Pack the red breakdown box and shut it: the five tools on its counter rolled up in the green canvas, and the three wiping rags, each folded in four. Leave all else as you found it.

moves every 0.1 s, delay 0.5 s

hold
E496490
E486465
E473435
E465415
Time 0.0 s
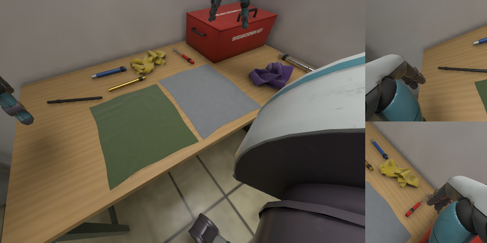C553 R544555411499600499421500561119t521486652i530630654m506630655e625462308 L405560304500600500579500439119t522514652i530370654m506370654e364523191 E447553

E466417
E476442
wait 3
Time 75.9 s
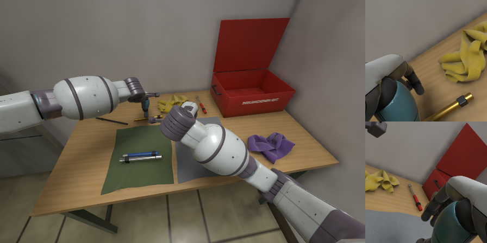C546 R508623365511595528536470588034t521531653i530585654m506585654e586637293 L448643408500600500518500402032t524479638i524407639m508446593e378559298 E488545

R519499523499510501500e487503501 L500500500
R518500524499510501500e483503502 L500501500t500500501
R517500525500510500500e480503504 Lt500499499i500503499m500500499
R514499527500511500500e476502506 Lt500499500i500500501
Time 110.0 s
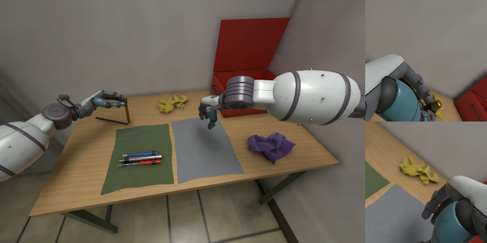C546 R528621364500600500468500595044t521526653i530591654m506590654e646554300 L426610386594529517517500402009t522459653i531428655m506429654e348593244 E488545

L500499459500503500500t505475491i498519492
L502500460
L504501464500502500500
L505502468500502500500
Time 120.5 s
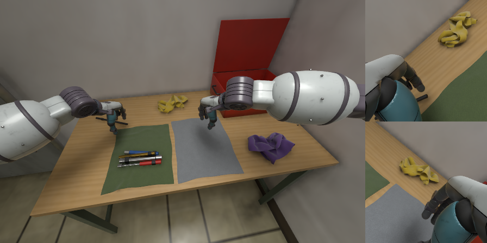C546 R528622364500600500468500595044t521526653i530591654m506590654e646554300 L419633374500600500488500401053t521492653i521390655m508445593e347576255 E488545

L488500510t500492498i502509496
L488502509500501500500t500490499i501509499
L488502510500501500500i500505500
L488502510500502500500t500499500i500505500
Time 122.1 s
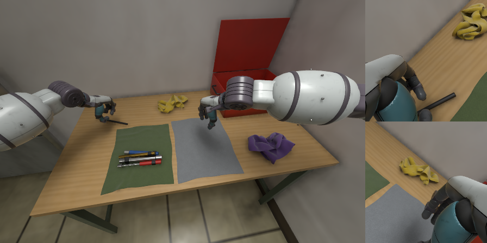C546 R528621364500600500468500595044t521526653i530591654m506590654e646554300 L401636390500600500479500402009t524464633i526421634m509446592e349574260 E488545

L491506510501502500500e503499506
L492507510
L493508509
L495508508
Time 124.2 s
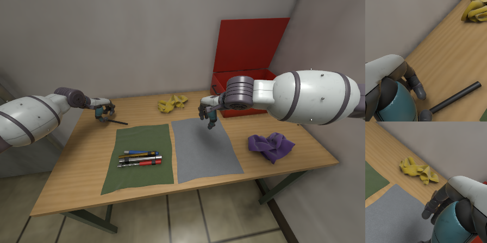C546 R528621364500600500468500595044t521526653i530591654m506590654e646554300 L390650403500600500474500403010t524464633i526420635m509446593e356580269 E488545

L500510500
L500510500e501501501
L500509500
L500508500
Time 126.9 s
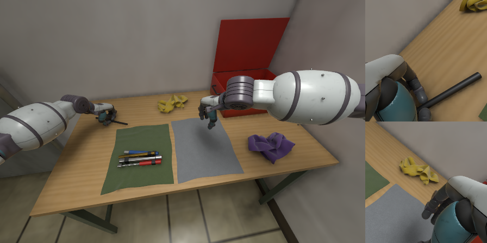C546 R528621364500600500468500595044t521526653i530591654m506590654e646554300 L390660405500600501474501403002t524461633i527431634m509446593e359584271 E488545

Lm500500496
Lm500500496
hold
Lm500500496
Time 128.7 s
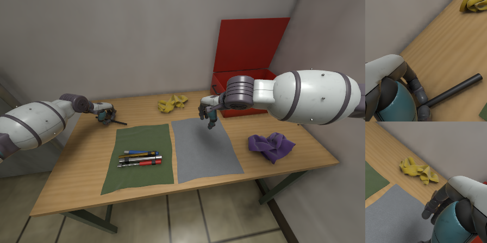C546 R528621364500600500468500595044t521526653i530591654m506590654e646554300 L390658404500600500474500403000t524457632i527431635m509444579e359583270 E488545

hold
hold
hold
L504496494500499500500
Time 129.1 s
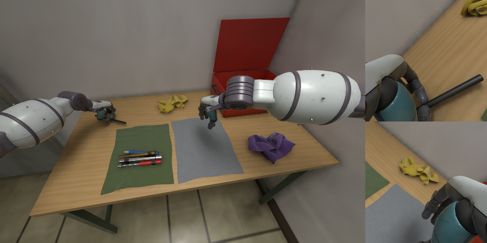C546 R528621364500600500468500595044t521526653i530591654m506590654e646554300 L390655404500600500474500403000t524457633i528432635m509444579e358582270 E488545

L509491488500498500500
L515486481500496500500
L521486476500495500500
L526490471500495500500e487494482
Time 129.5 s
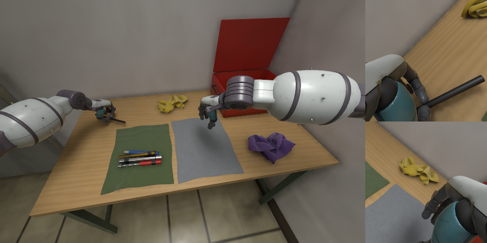C546 R528621364500600500468500595044t521526653i530591654m506590654e646554300 L390654404500600500474500403000t524457633i528432635m509444579e358581270 E488545

L530494468500494499500e488496482
L533497465499493499500
L536499463499493500500
L537499463499493500500
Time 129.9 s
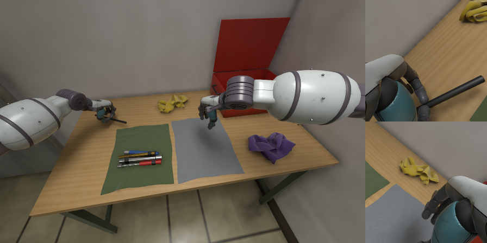C546 R528621364500600500468500595044t521526653i530591654m506590654e646554300 L394650399500600500478500402000t524456633i528432635m509444579e355580267 E488545

L538499464499492500500
L537499464499492500500e498506492
L538499464499492500500e499506494
L537499463500492500500e501507496
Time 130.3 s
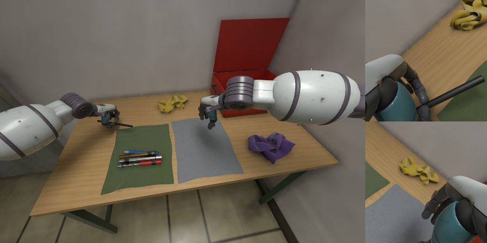C546 R528621364500600500468500595044t521526653i530591654m506590654e646554300 L406648386500600500487500401000t524456633i528432635m509444579e350579259 E488545

L537500462499493500500
L536500462499493500500
L534500462499494500500
L531501461499494500500e505510500
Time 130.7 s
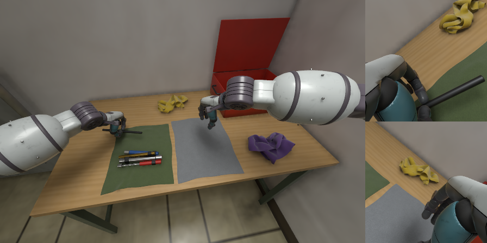C546 R528621364500600500468500595044t521526653i530591654m506590654e646554300 L420647371500600501498501400000t524456633i528432635m509444579e348582254 E488545

L527500463499495500500e504508500
L522501467e503508499
L518503471499498501500e503508499
L514505473499498501500e503508498
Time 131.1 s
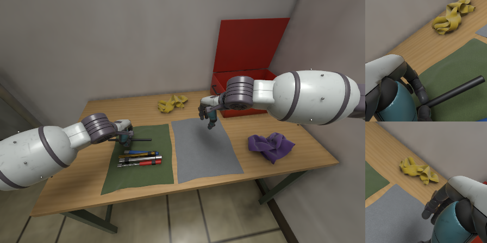C546 R528621364500600500468500595044t521526653i530591654m506590654e646554300 L434647356500600501509501400000t524456633i528432635m509444579e349586252 E488545

L513505475499498500500e503508498
L509510482e502508497
L504513492t502493498i501509495e502506498
L500512499
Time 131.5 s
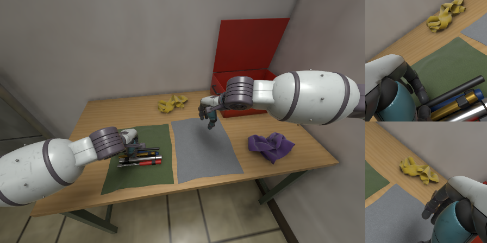C546 R528621364500600500468500595044t521526653i530591654m506590654e646554300 L444648341500600501515501401000t524456633i528432635m509444579e350590251 E488545

L500509500
L500506500
hold
hold
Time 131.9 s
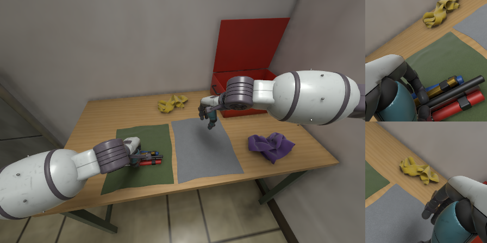C546 R528621364500600500468500595044t521526653i530591654m506590654e646554300 L449651333500600500517500401000t524457633i528432635m509444579e351593250 E488545

hold
hold
hold
hold
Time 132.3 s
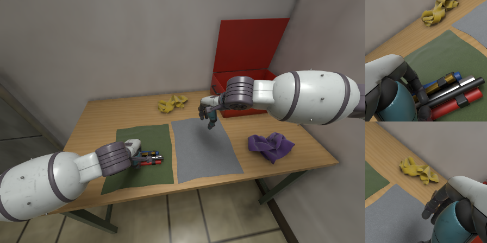C546 R528621364500600500468500595044t521526653i530591654m506590654e646554301 L449653333500600501517501401000t525457633i528433635m509444579e351595250 E488545

L500500500t500496499i500504498
L500499500t500501500i500501500
L500498500i500499500
hold
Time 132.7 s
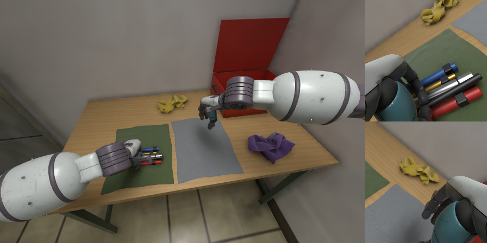C546 R528621364500600500468500595044t521526653i530591654m506590654e646554300 L449654333500600500517500401000t525457633i528432635m509444579e352595249 E488545

Lt500501500i500498500
Lt500502500
Lt500505500i500495500m500500501
Lt500506499i499491499m500501506
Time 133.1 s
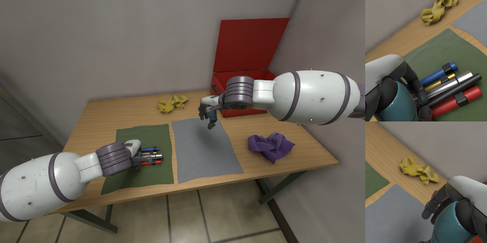C546 R528621364500600500468500595044t521526653i530591654m506590654e646554300 L449654333500600500517500401000t525458634i528432636m509444579e352595249 E488545

Lt500504500m500500507
Lt499500500i499495500m500500507
Li499497501m500500507
Lm500501506
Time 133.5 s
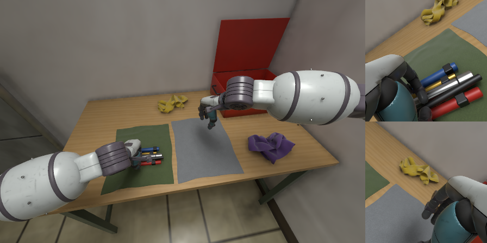C546 R528621364500600500468500595044t521526653i530591654m506590654e646554300 L449653333500600500517500401001t525459634i528430636m509444579e351595250 E488545

Li499499501m500501504
Lm500500502
L500498500i499499501
L499494500
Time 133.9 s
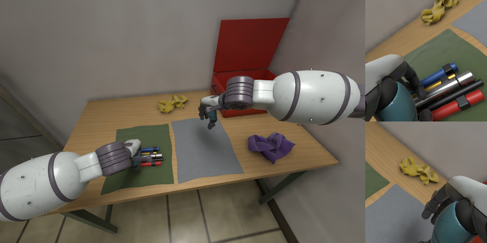C546 R528621364500600500468500595044t521526653i530591654m506590654e646554300 L449653333500600500517500401009t524463633i527422635m509445587e352595250 E488545

L499488500t500501500i499498500m500500501
L499482500i500499499
L497477498500502500500t500503500i500499499
L493475495500504500500e489482495
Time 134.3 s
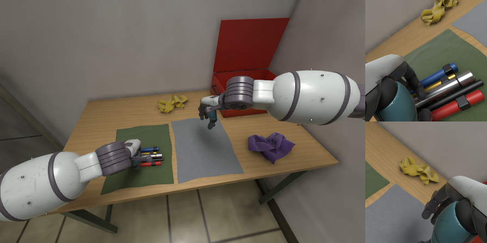C546 R528621364500600500468500595044t521526653i530591654m506590654e646554300 L449653333500600500517500401008t524462633i526421635m509446592e351595250 E488545

L484475492500508500500t500503500i500498500e482474484
L474477488500511500500e475468469
L465481485500514500500
L461485483500516499500
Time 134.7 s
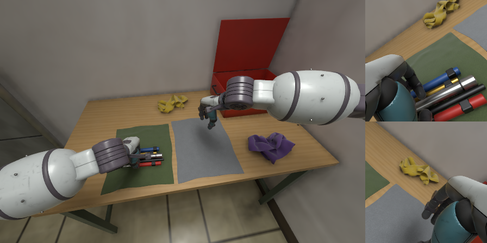C546 R528621364500600500468500595044t521526653i530591654m506590654e646554300 L448648333500600500517500401010t524463633i526419635m509446593e351593250 E488545

L459490482499517499500i500499500
L459493482499517499500
L462496484500515499500
L469498487500512499500
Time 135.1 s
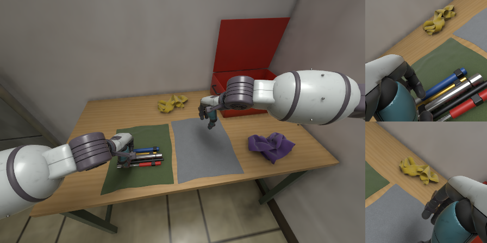C546 R528621364500600500468500595044t521526653i530591654m506590654e646554300 L441638329500600501505501400014t524466633i526417635m509446593e344584244 E488545

L479500492500508499500
L490500496
hold
hold
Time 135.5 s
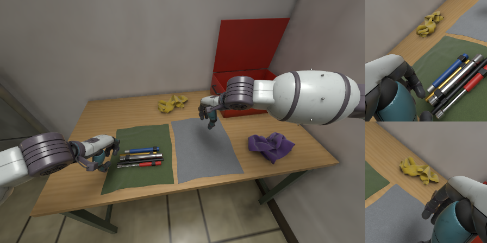C546 R528621364500600500468500595044t521526653i530591654m506590654e646554300 L425634322500600500482500402014t524466633i526417635m509446593e335570223 E488545

hold
Lt500501500
Lt501504505i499495507m500500505
Lt501515515i499481517m499496524
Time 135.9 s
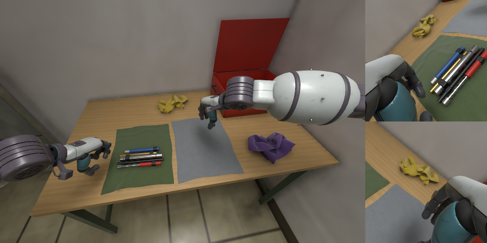C546 R528621364500600500468500595044t521526653i530591654m506590654e646554300 L418634319500600501472501404015t524466633i526416635m509446593e332563211 E488545

Lt502532519i501465518m497470550
Lt500535514i503466510m497442552
Lt497530503i505476500m499432532
Lt496516498i504490498
Lm500478500
